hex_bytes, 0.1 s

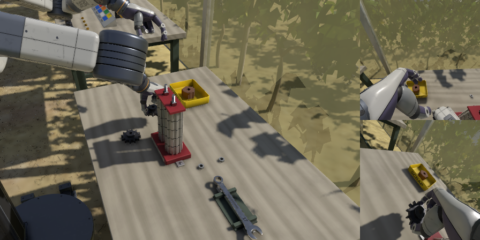R -91 615 873, 0 100 1, 70 -1 71, 32, tips 15 14 124, 16 78 125, 6 44 63, -10 41 57, -22 41 51. L -87 385 962, 36 82 -45, -78 0 -62, 69, tips 15 -5 124, 24 -89 126, 6 -89 125, -10 -40 66, -21 -39 59. Base. Camera 677, 1 61 79, 100 -1 0

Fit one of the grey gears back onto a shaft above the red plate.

7E77F9736800800800D3A8008008008008008008008008007FD80F7F77FA80F7FA80080080080080080049A800800800800800800800800800800800800800800800800800800
